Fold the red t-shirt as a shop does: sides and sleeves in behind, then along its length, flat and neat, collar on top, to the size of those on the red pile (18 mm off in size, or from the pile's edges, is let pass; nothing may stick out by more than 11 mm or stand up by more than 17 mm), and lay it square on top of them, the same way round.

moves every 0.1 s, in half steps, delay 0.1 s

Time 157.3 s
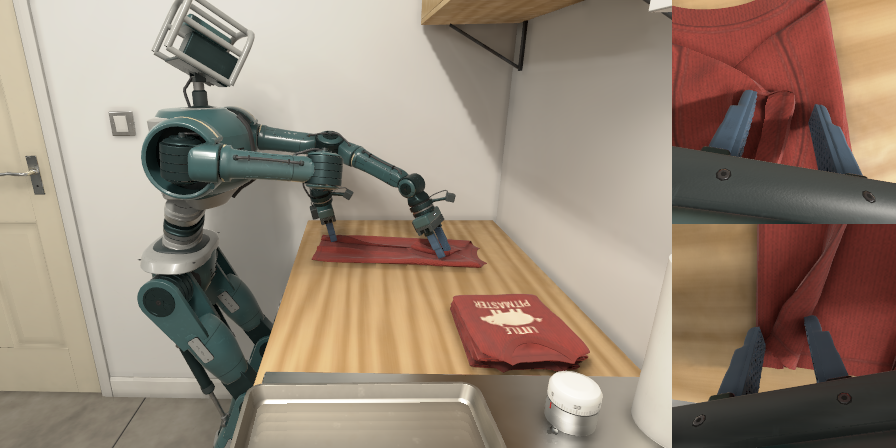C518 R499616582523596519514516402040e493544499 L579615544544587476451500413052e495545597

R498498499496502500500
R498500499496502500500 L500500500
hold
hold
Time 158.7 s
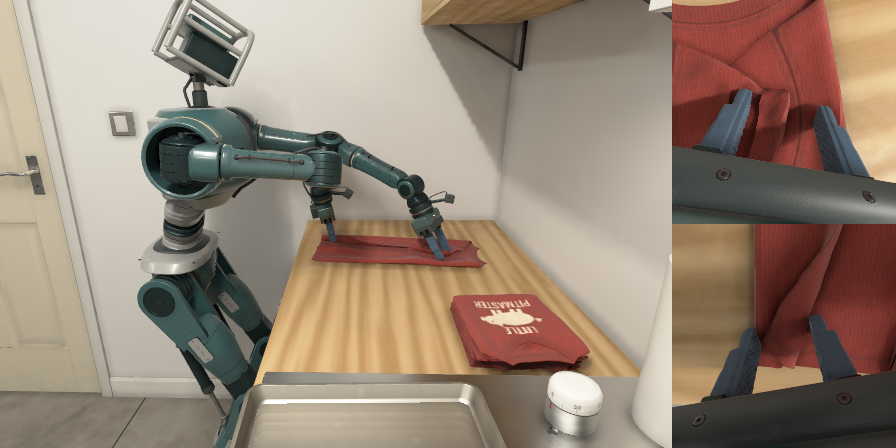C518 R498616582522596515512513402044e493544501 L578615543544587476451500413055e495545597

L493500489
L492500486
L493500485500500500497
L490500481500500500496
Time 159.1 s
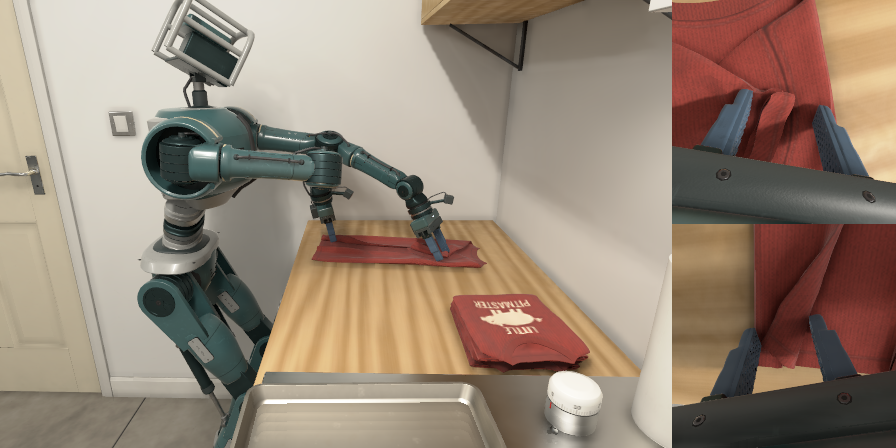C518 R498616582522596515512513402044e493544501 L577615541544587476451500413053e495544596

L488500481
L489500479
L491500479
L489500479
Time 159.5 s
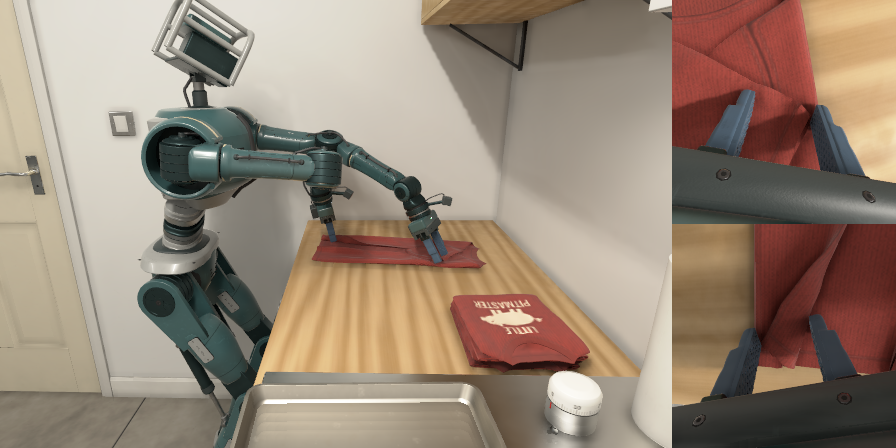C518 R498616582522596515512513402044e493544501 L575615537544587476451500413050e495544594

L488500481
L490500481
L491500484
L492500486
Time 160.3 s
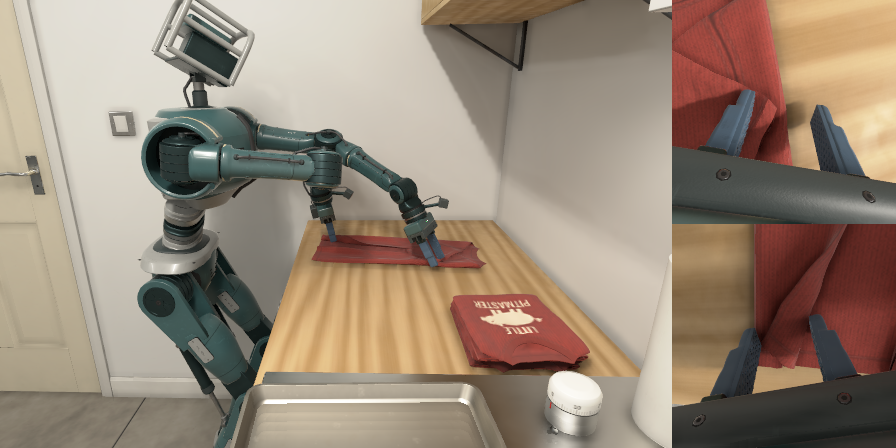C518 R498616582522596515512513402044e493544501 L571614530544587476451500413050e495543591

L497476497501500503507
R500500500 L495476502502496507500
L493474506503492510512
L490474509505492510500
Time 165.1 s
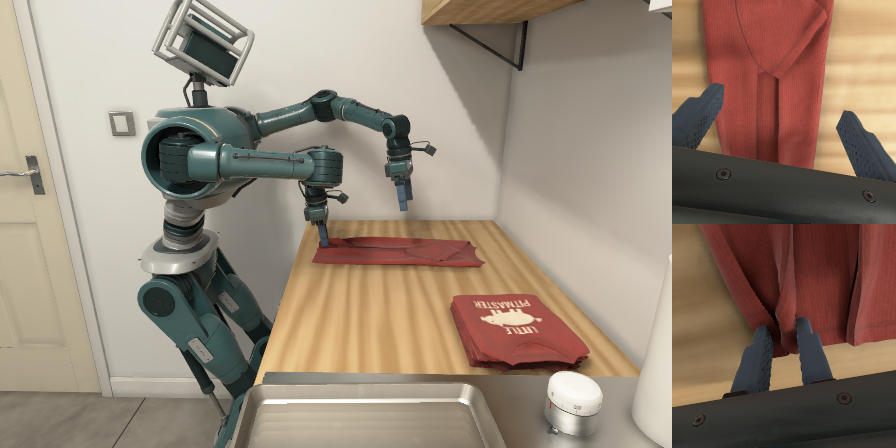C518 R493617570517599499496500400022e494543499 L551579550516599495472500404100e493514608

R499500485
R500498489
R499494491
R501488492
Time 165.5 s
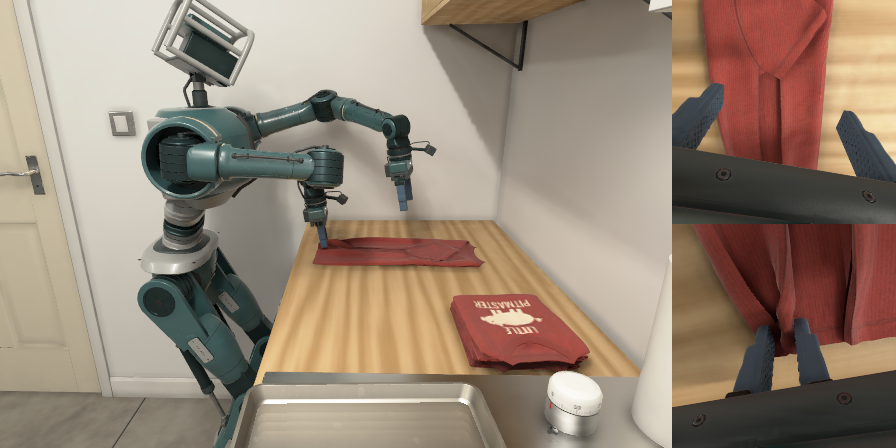C518 R492617567517599499496500400019e494542496 L551579550516599495472500404100e493514608

R502484494
R501482496
hold
hold
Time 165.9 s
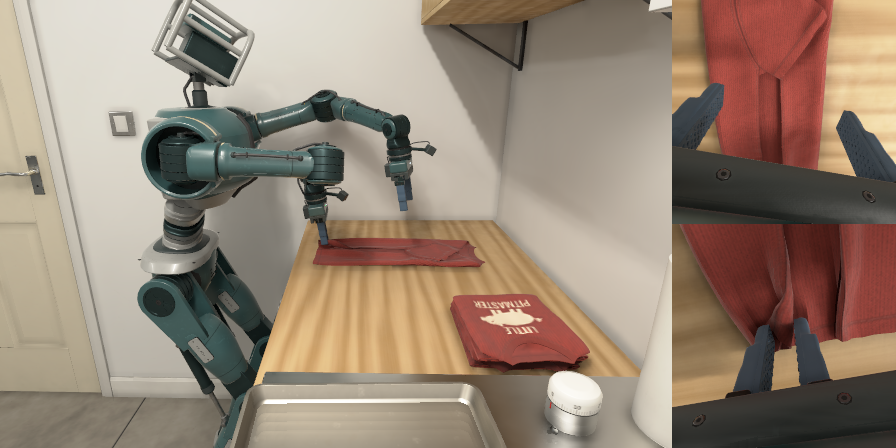C518 R492614565517599499496500400019e494540494 L551579550516599495472500404100e493514608

R500500500
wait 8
R500494500500500500503
R500486500
R501480498
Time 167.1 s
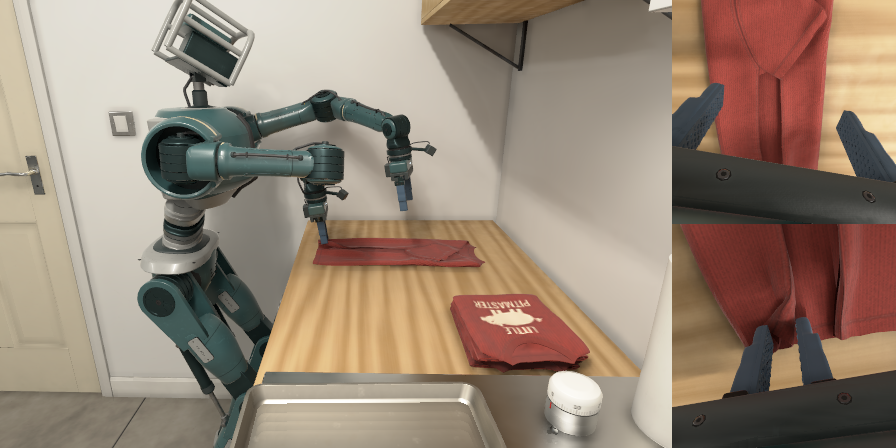C518 R492613566517599499496500400022e494540494 L551579550516599495472500404100e493514608

R501476498500500500510
R500470500500498500500
R498466499501496503520
R496460499502494505500
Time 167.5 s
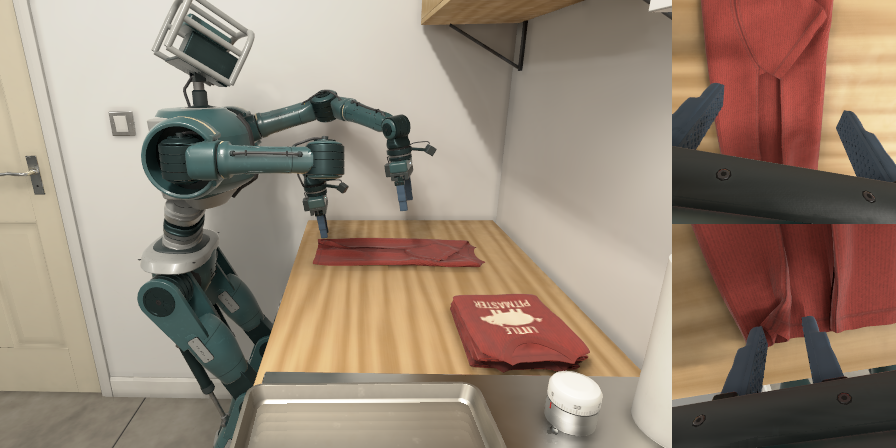C518 R492607565517599500497500400036e494537493 L551579550516599495472500404100e493514608

R493458495502494507529
R490458492502492507500
R489456489503492508527
R487458489503492508500
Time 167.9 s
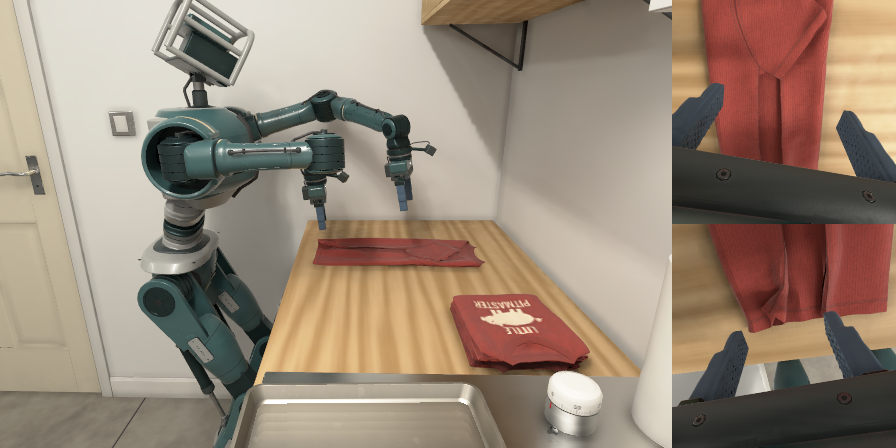C518 R491598564512599502502502400072e495533490 L551579550516599495472500404100e493514608

R488460487502492507521
R488464487502494505500
R490468488502496505510
R491474490500496504500
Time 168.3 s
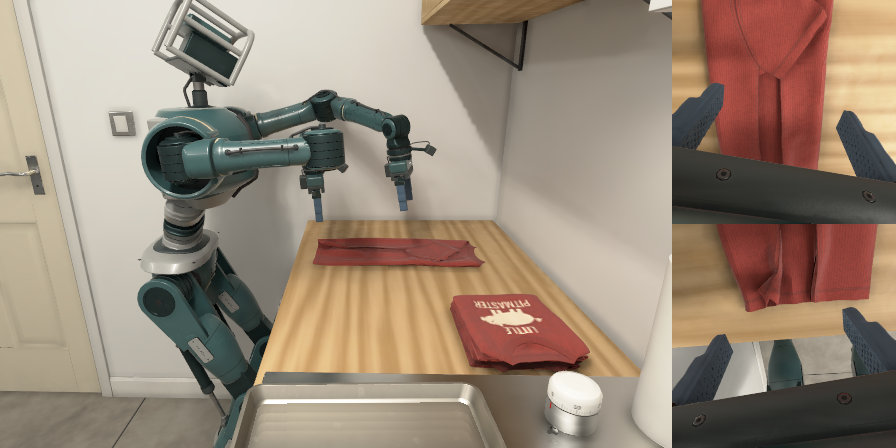C518 R488590562507600505506505400102e494530485 L551579550516599495472500404100e493514608

R492480493501496503500
hold
hold
R500500500
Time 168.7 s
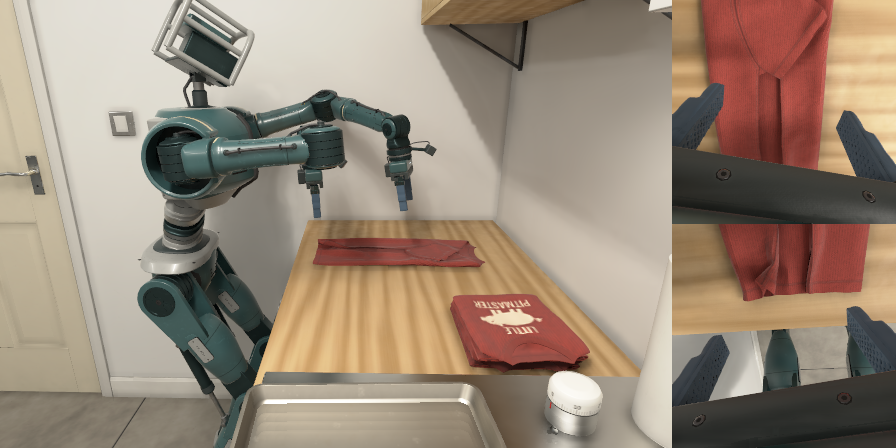C518 R487587560505600506508505401105e494528482 L551579550516599495472500404100e493514608

hold
R500500500500500500472
R503506503498502499500
R505514508498502499468
R507522511498504499500
R508526514498506499479
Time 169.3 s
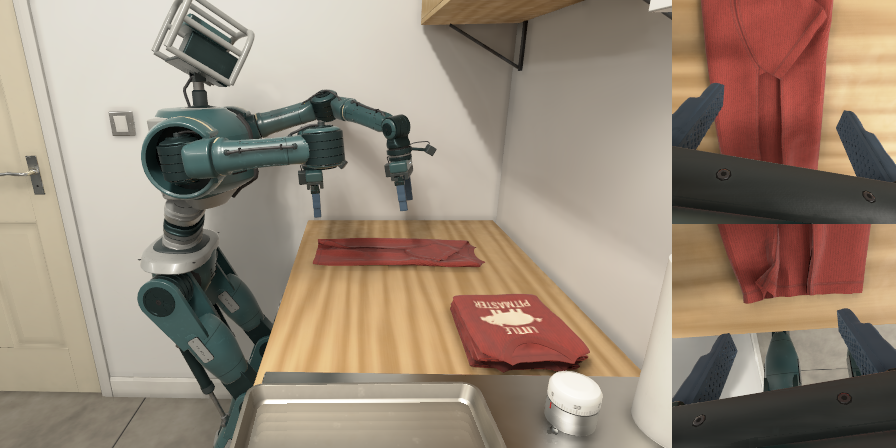C518 R487588561506600505508505400085e494528484 L551579550516599495472500404100e493514608

R511530517498508499500
R512536519499508497489
R512538519497508497500
R512538519497508497493
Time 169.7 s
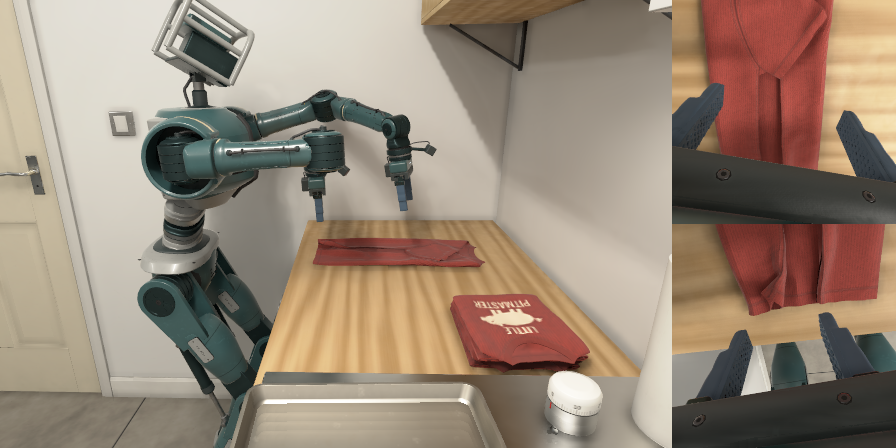C518 R489594564507600503502503400056e495532488 L551579550516599495472500404100e493514608

R512538519499508497500
R512536519499508497494
R511532517499508497500
R510528514498506499497
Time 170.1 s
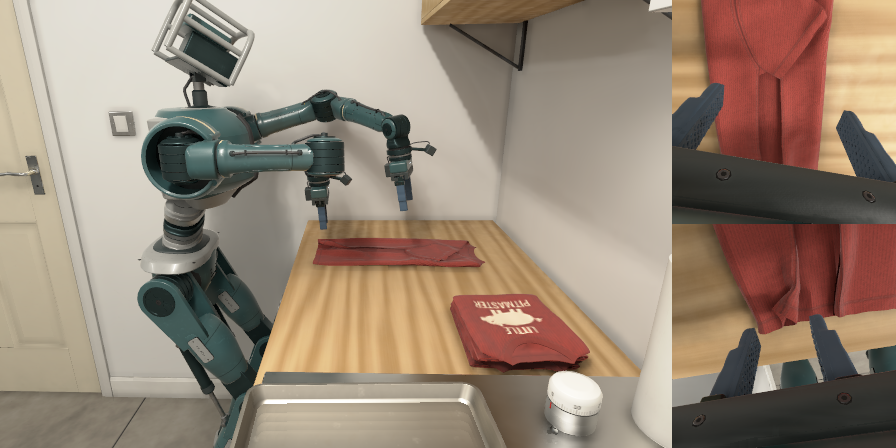C518 R492602568509600501497501400043e494535494 L551579550516599495472500404100e493514608

R507522511498504499500
R505516510499504497500
R504510506
R501504503500500500500
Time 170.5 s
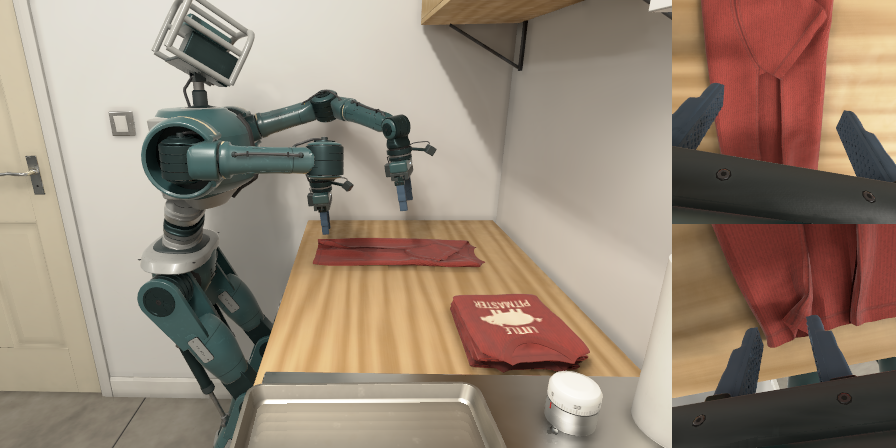C518 R494607571510599499493500400040e494538498 L551579550516599495472500404100e493514608

hold
hold
R500504500500500500492
R498508499500500500491
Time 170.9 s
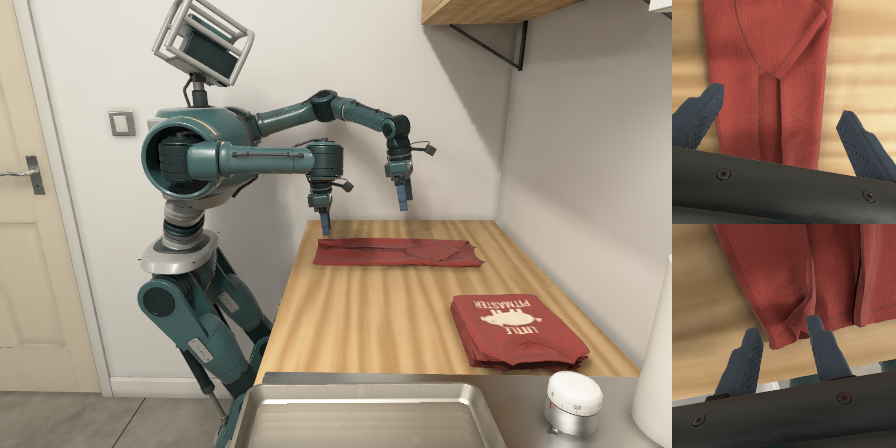C518 R494608571510599499493500400040e494538498 L551579550516599495472500404100e493514608

R498512499
R496516499
R496518499
R496520499
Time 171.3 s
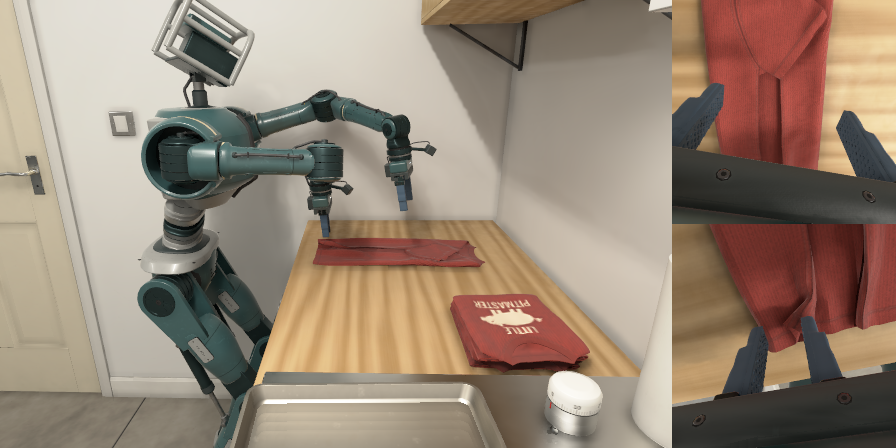C518 R493610571510599499493500400031e494540498 L551579550516599495472500404100e493514608

R499520497
R499518497500500500497
R498514499
R498510499500500500496
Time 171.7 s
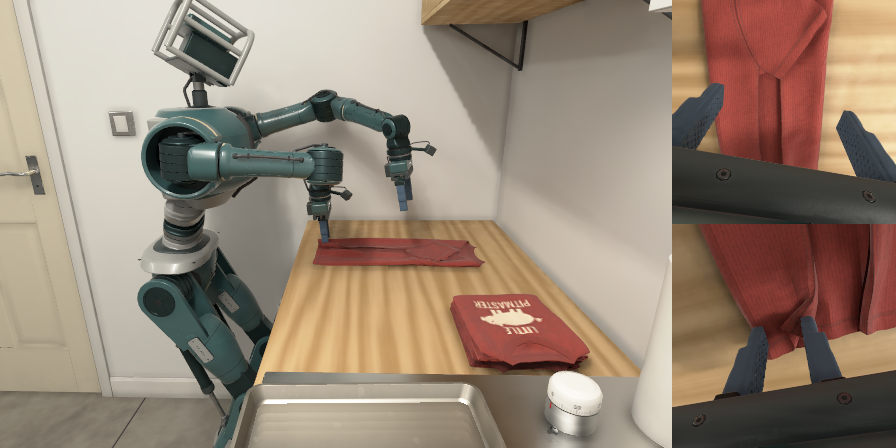C518 R493614571510599499493500400028e494542498 L551579550516599495472500404100e493514608

R499506497
R500502496500500500496
R500500496
R500500496500500500496
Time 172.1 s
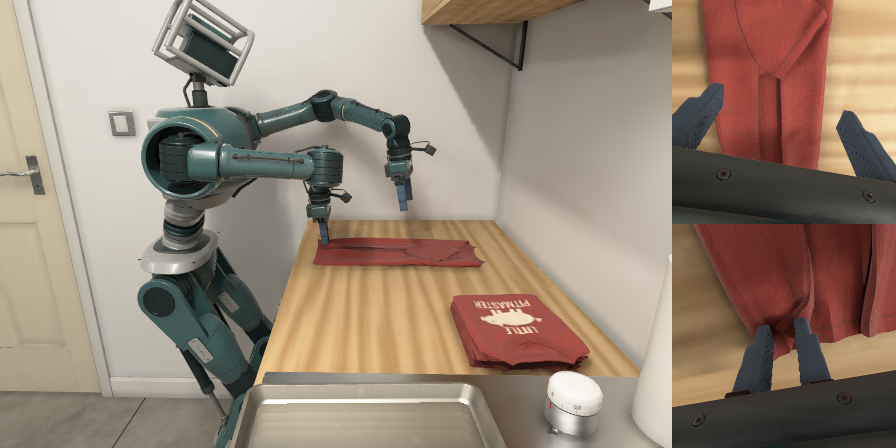C518 R493616570510599499493500400020e494543498 L551579550516599495472500404100e493514608

R500500496
R500500496500500500496
R500500496
R500500496500500500494
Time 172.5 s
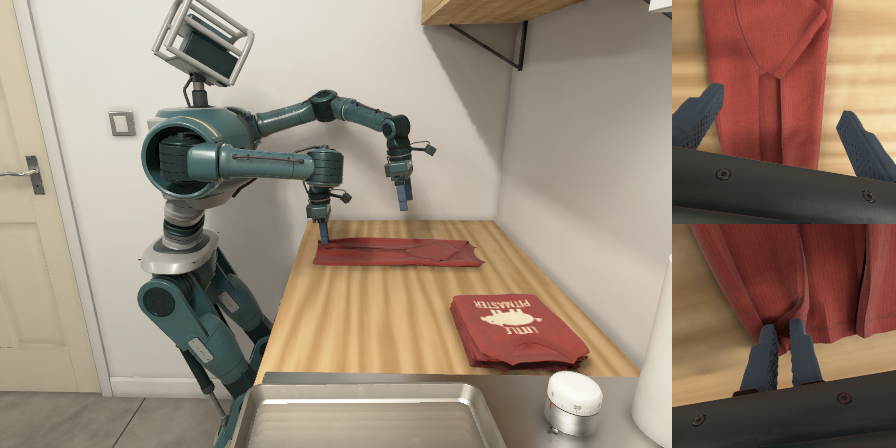C518 R493616569510599499493500400012e494542497 L551579550516599495472500404100e493514608

R498500493500500500494
R499500491
R500500494500500500495
hold
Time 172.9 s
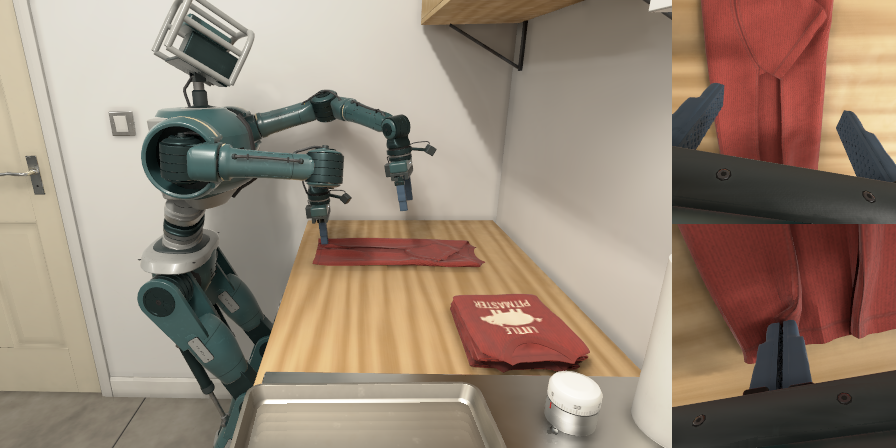C518 R492616568510599499493500400002e494542496 L551579550516599495472500404100e493514608

hold
hold
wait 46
R501494498
R501488498
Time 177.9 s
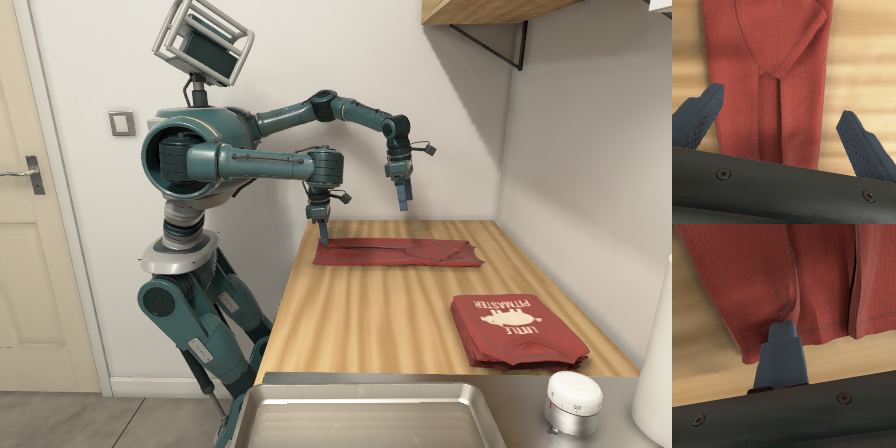C518 R492616568510599499493500400000e494542496 L551579550516599495472500404100e493514608

R500484500501500503500
R499484502501500503520
R500486500
R500490500499500502540
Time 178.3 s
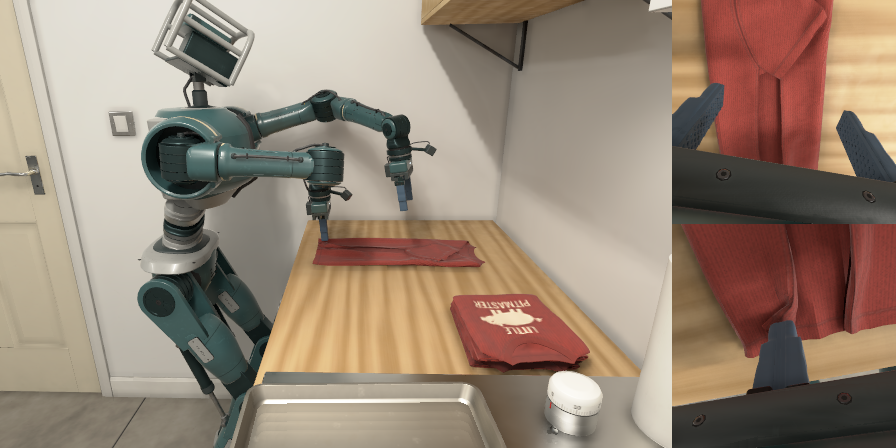C518 R492613568509600500493500400003e494541495 L551579550516599495472500404100e493514608

R499494502501500503537
R501496503501500503540
R499498502499500502539
R499500504
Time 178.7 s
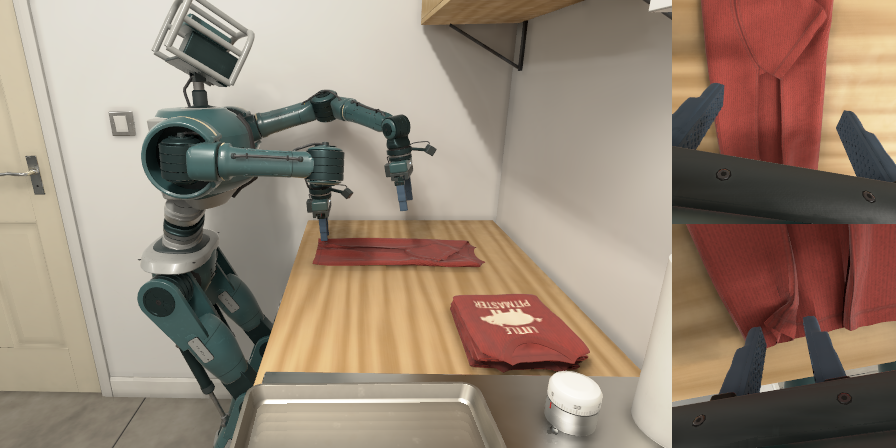C518 R492611568507600500493500400039e494540494 L551579550516599495472500404100e493514608

R498500506
R500500504
hold
R500502500
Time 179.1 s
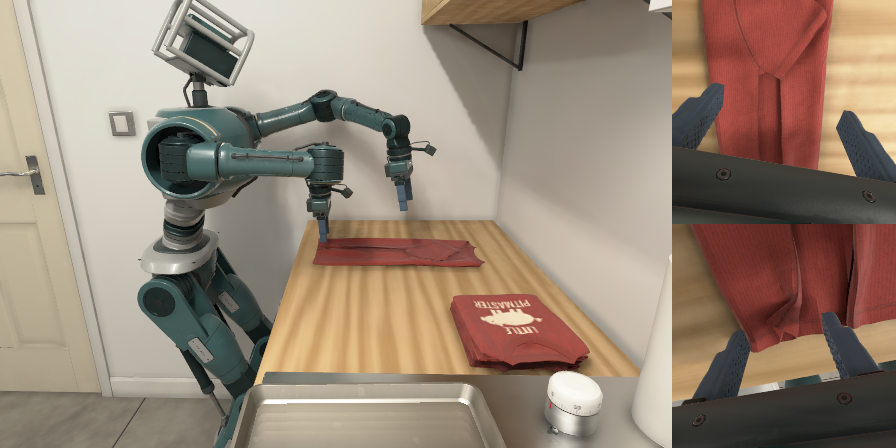C518 R492611569507600499493500400064e494540495 L551579550516599495472500404100e493514608

R500506500
R500508500
R500510500
R500512500
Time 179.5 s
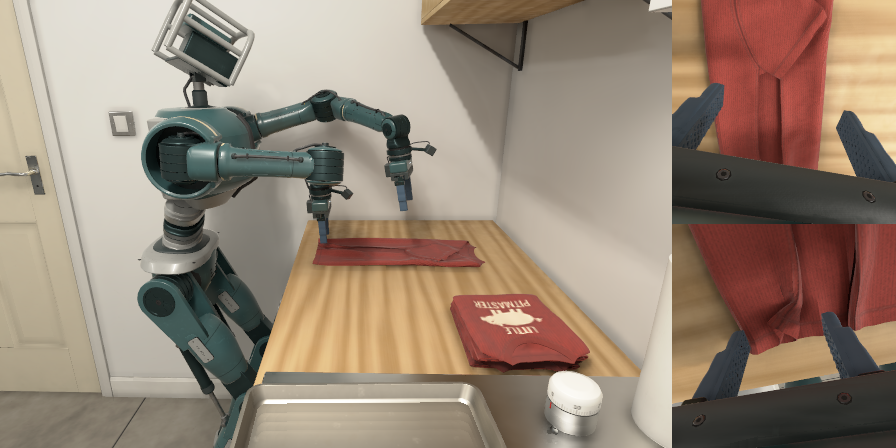C518 R492612569507600499493500400064e494541496 L551579550516599495472500404100e493514608

R500514500
R500514500
R500514500
R500512500
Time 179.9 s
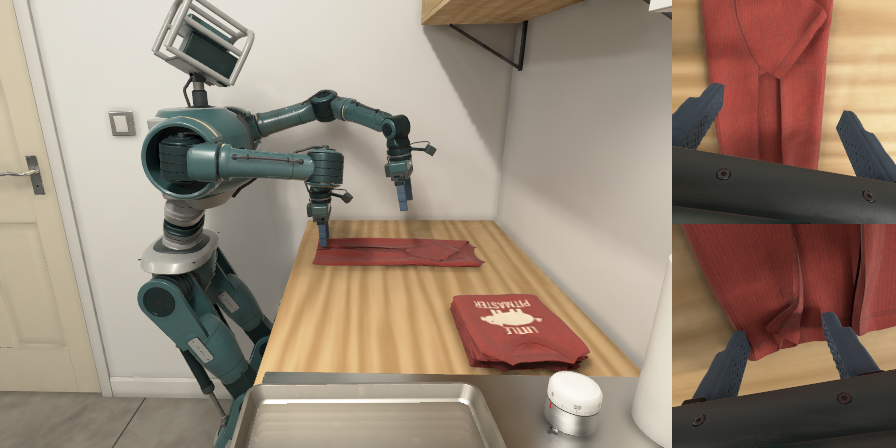C518 R492615569507600499493500400064e494542496 L551579550516599495472500404100e493514608

R500508500
hold
hold
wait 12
R500500500500500500496
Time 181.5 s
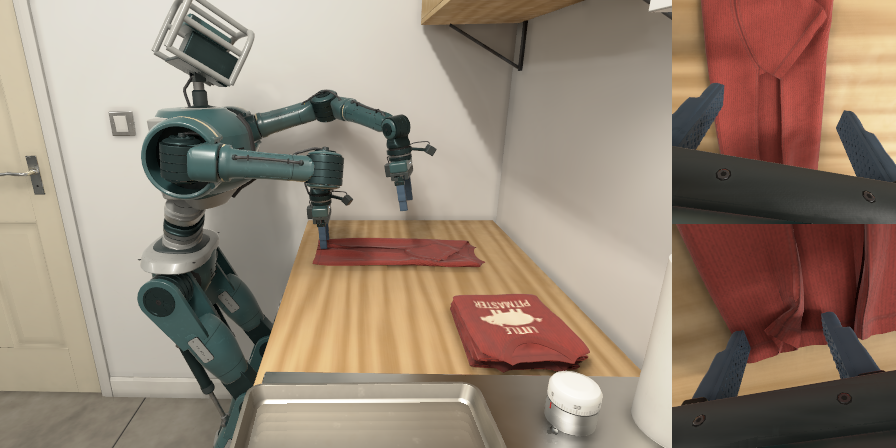C518 R492617569507600499493500400064e494543496 L551579550516599495472500404100e493514608

R501500498
R501502496500500500494
R501502496
R500502496500500500496
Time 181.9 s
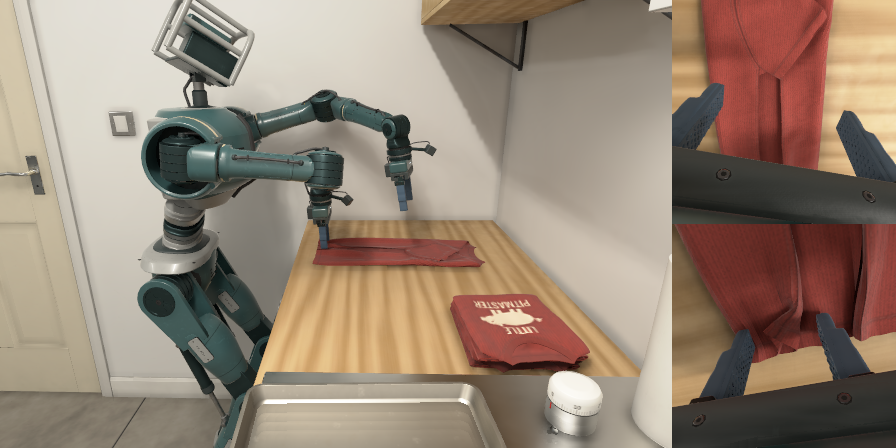C518 R492617568507600499493500400056e494543496 L551579550516599495472500404100e493514608

R500502496
R500502496500500500496
R500502496
R500502496500500500496
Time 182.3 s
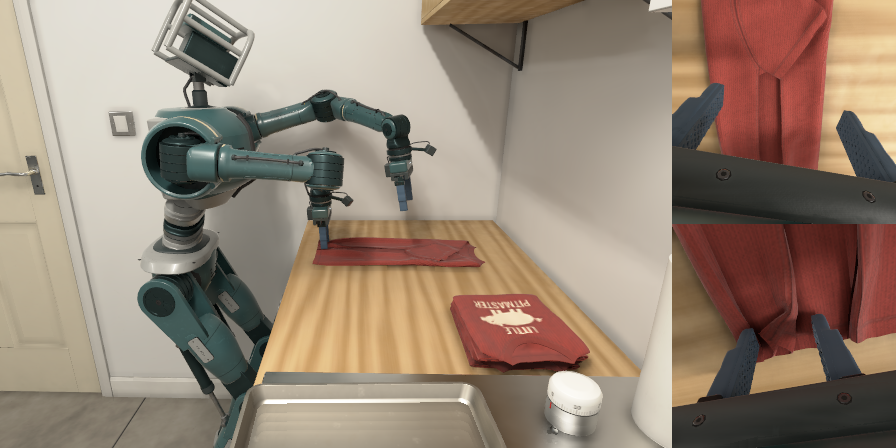C518 R492617567507600500493500400048e494543495 L551579550516599495472500404100e493514608

R500502496
R500502496500500500496
R500500496
R498500495499500502496
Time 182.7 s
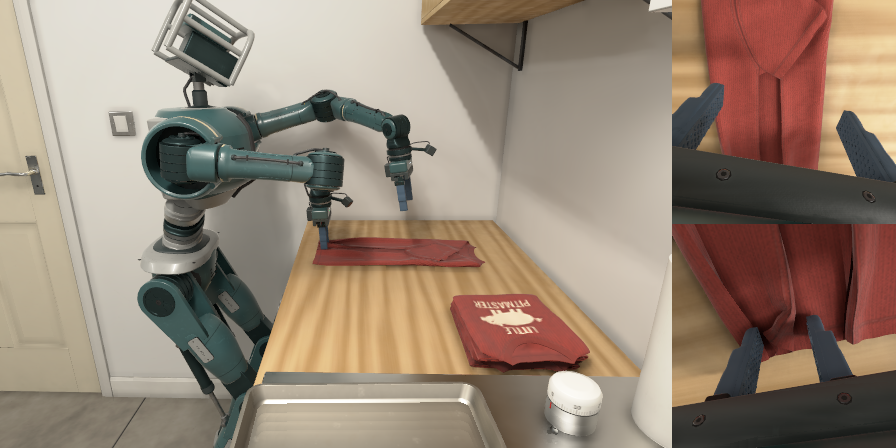C518 R492617566507600500493500400040e494543494 L551579550516599495472500404100e493514608

R498500495
R498500495500500500496
R498500495
R498500495500500500496
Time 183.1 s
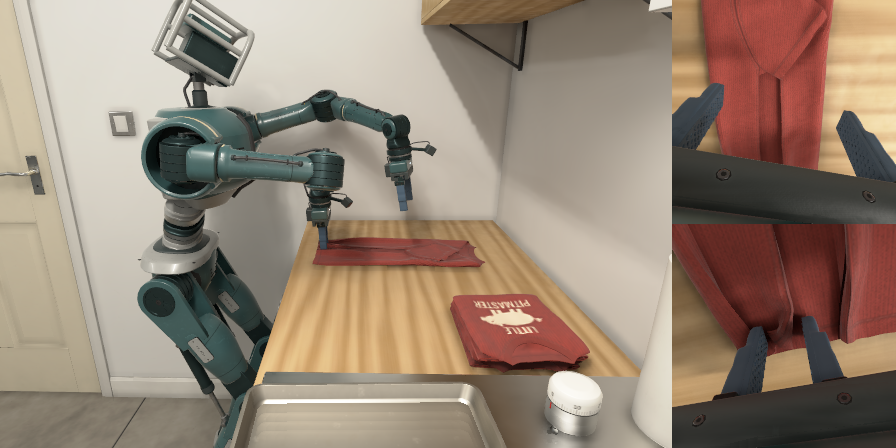C518 R492617565507600500493500400032e494543493 L551579550516599495472500404100e493514608

R497500497
R497500497
hold
hold
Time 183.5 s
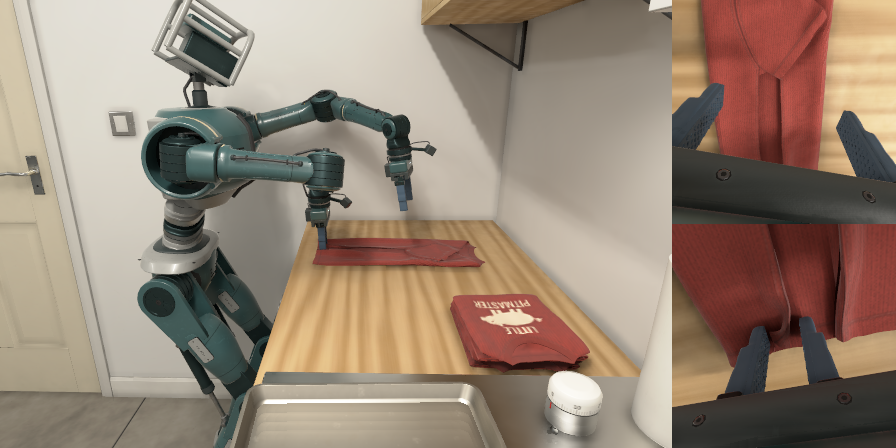C518 R491617564507600499493500400028e494543492 L551579550516599495472500404100e493514608

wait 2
R499500497500500500496
R498498495500500500490
R498498493
R499498491500500500497
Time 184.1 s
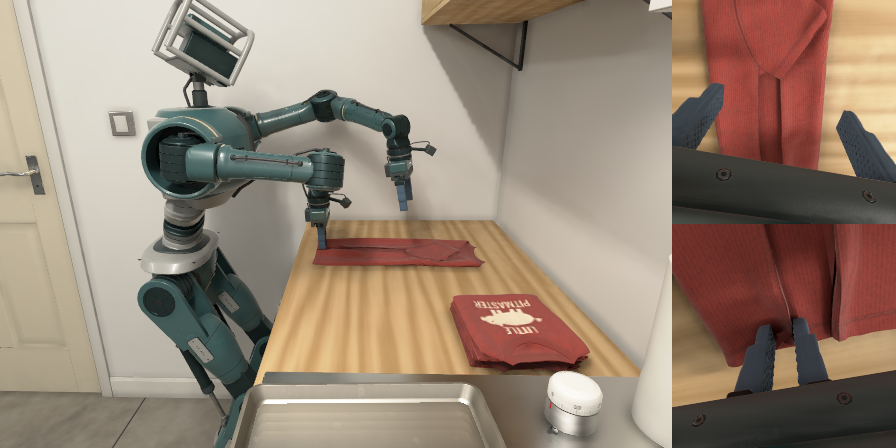C518 R491617564507600499493500400018e494543492 L551579550516599495472500404100e493514608

R499500491
R499500491500502500497
R498500493
R498500493500500500494
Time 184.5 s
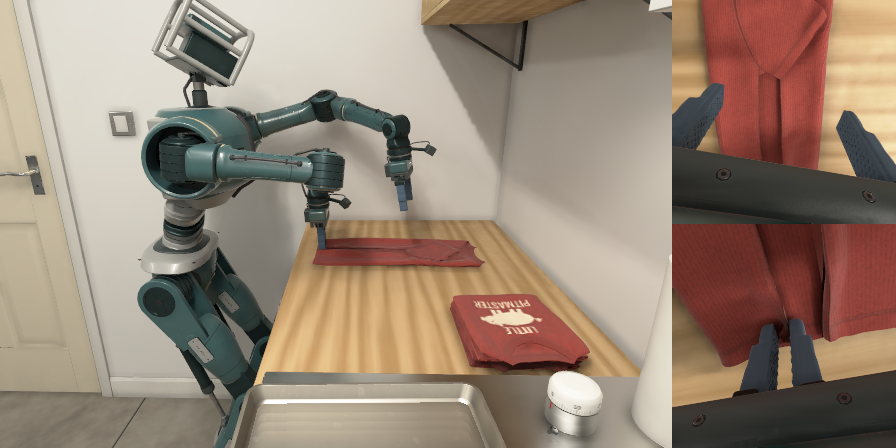C518 R491617562507600499492500400012e494543490 L551579550516599495472500404100e493514608

R500500494500500500494
R500500494
R499500497500500500495
R500500500
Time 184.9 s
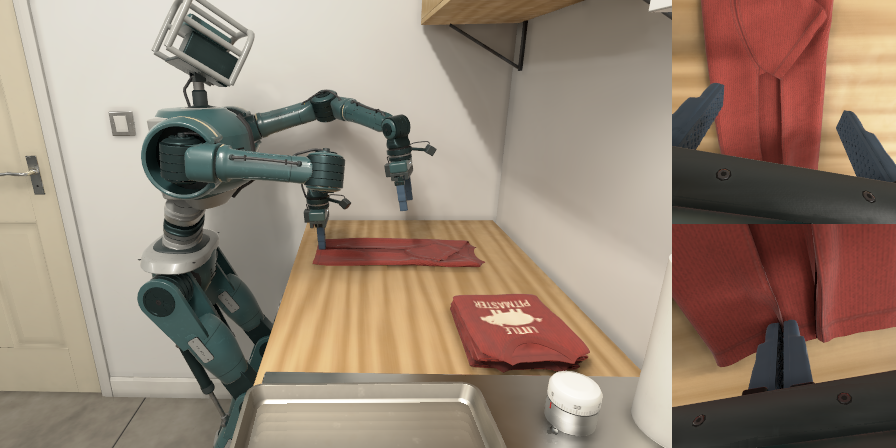C518 R490617561507600500492500400002e494543489 L551579550516599495472500404100e493514608

hold
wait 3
R501494503
R502490507
R502486511
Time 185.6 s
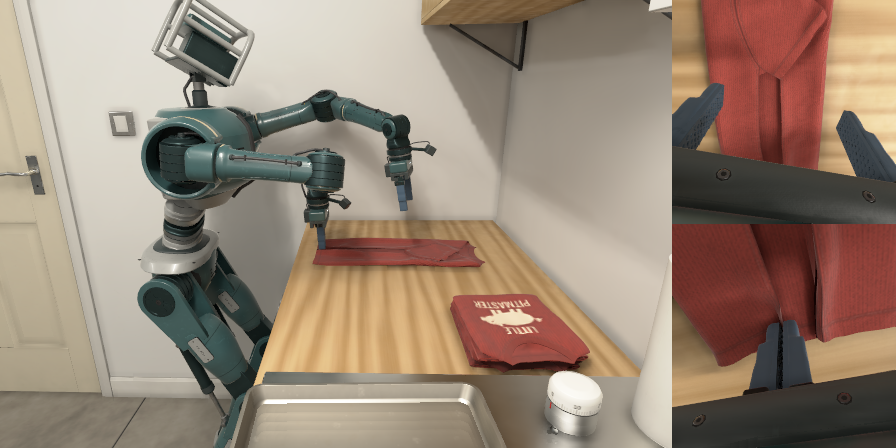C518 R490617561507600500492500400002e494543489 L551579550516599495472500404100e493514608

R504486512
R504486512
R503486514
R503484516
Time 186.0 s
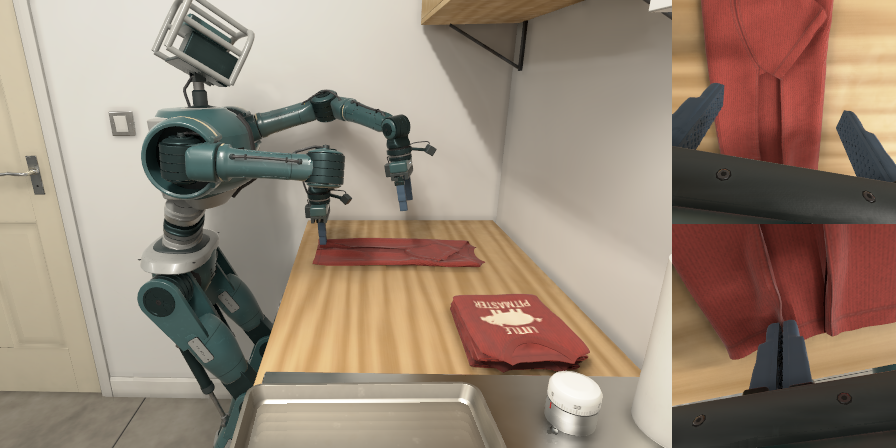C518 R491614563507600499492500400002e494541491 L551579550516599495472500404100e493514608

R504484517501498498500
R504486518
R504486518
R503486520
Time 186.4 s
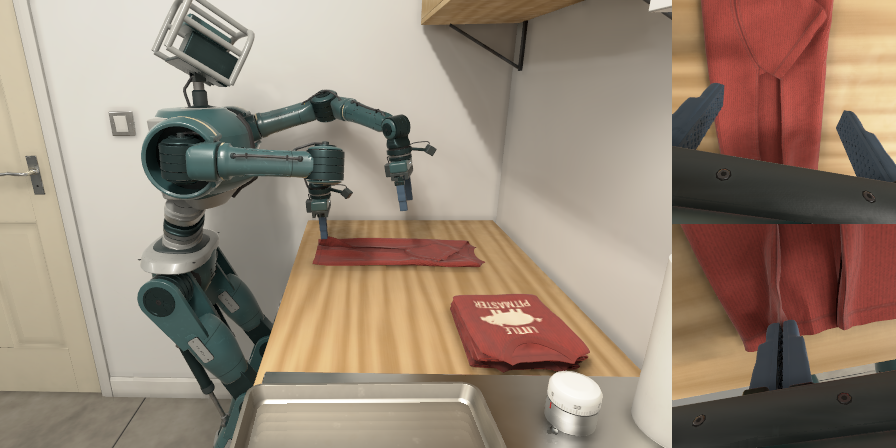C518 R492611567507600500493500400002e494540494 L551579550516599495472500404100e493514608

R505486521
R504488523
R504488523
R503486525
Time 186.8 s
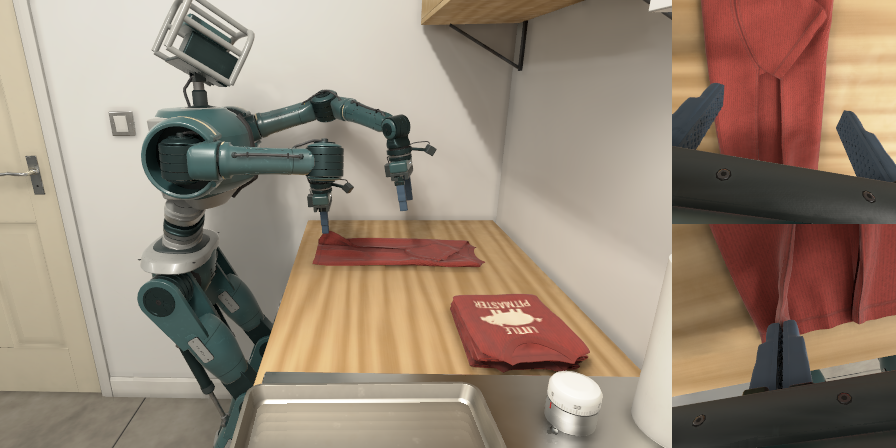C518 R493608571507600500493500400002e494539498 L551579550516599495472500404100e493514608

R505486526
R507490528
R507492528
R504496529
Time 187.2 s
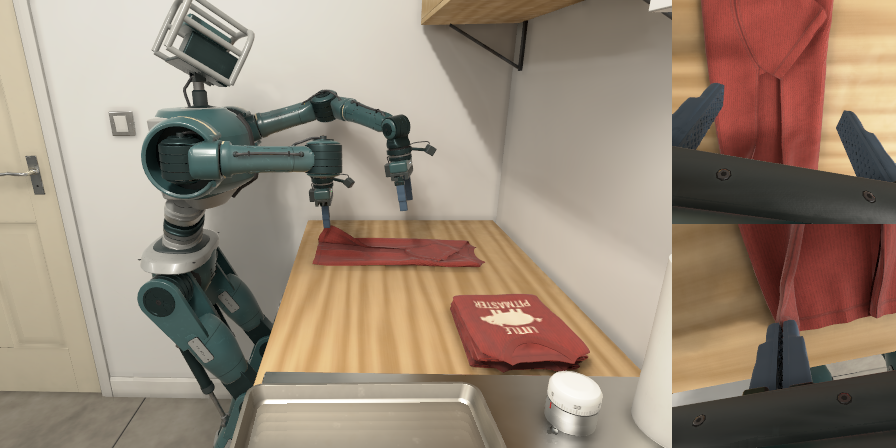C518 R494605577507600500493500400002e493538503 L551579550516599495472500404100e493514608

R503500531503500499500
R504506529506500500500
R503510525508500501500
R499510508511500500500
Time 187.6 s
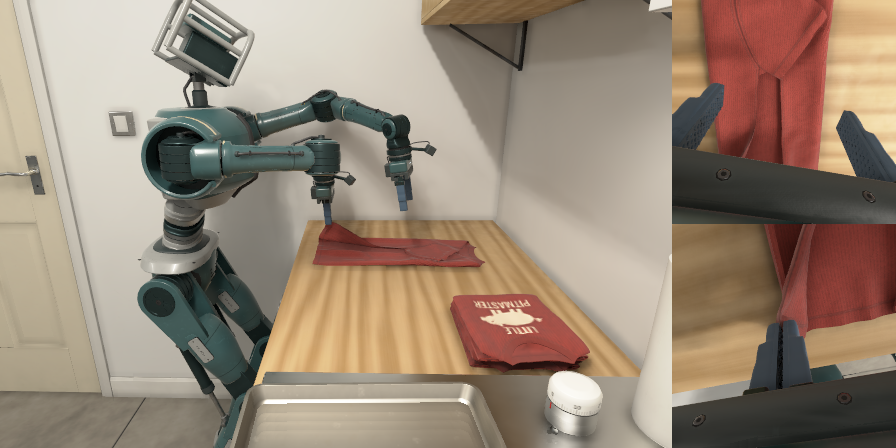C518 R495605583507600501493502400002e492538508 L551579550516599495472500404100e493514608

R494508493511500498500
R491508479511500498500
R490510475511500500500
R492510476510500502500
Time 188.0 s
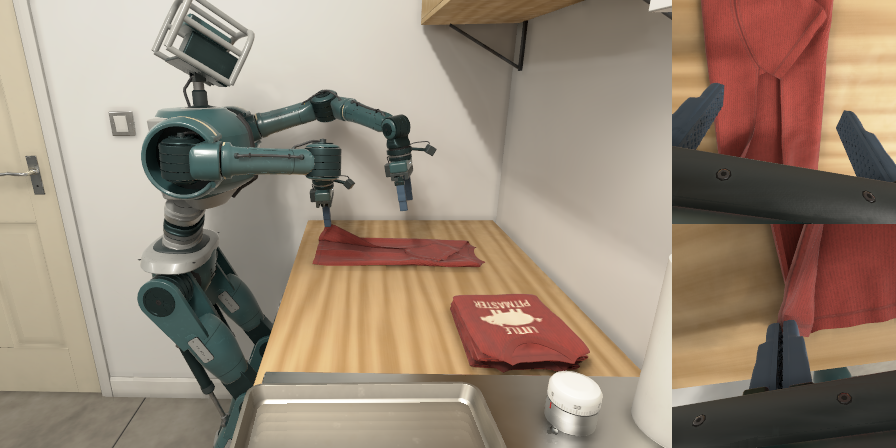C518 R494607583509599509493510401002e493540503 L551579550516599495472500404100e493514608

R491510478510500502500
R493512478511500500500
R493512480511500500500
R494512483511500500500
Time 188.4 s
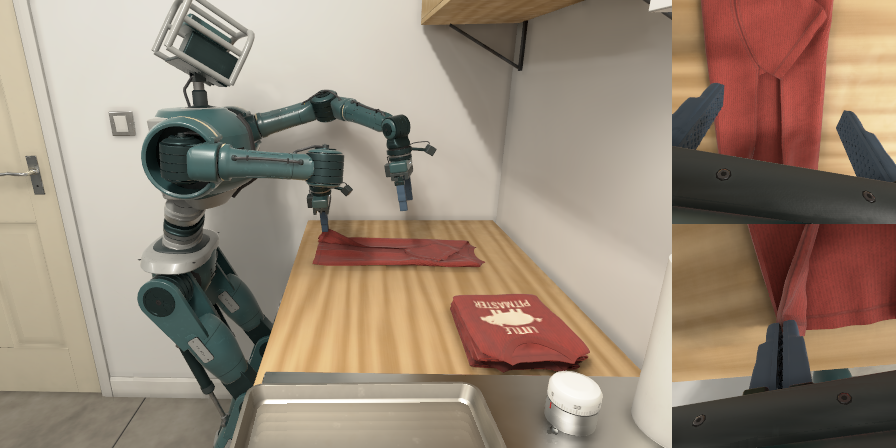C518 R492609578508598517493517402002e494542494 L551579550516599495472500404100e493514608

R494512483509500499500
R494514483509500499500
R495514485506500500500
R495512485506500500500
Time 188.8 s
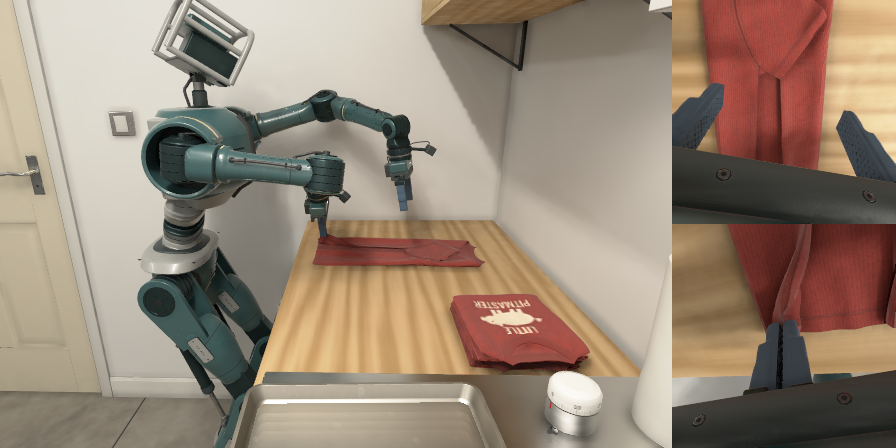C518 R491612574509597524493524403002e494545487 L551579550516599495472500404100e493514608

R495512485506500500500
R496512488
R498512489504500500500
R497512490504500500500
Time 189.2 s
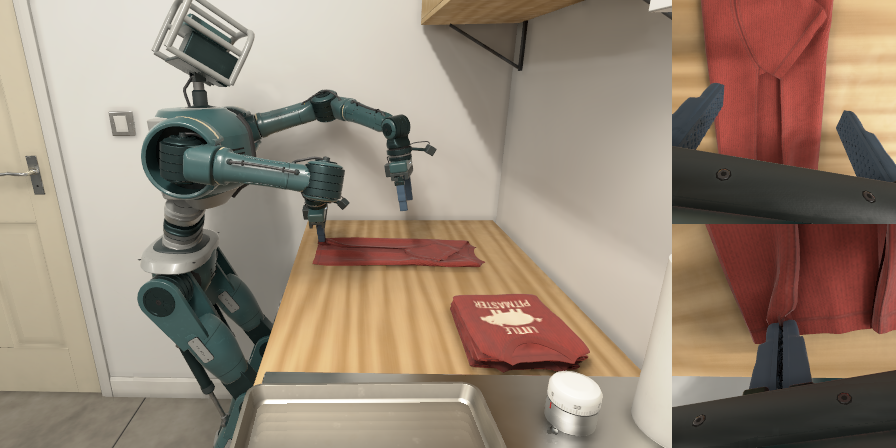C518 R490615571509596528493528404002e493547483 L551579550516599495472500404100e493514608

R497512490504500500500
hold
hold
hold
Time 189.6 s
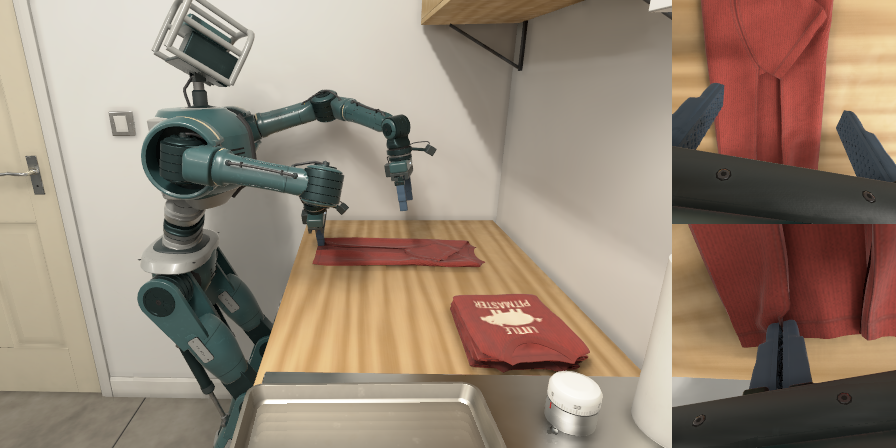C518 R489617569509595530494531405002e493548480 L551579550516599495472500404100e493514608

hold
hold
R502500501
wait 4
R500500500497500501513
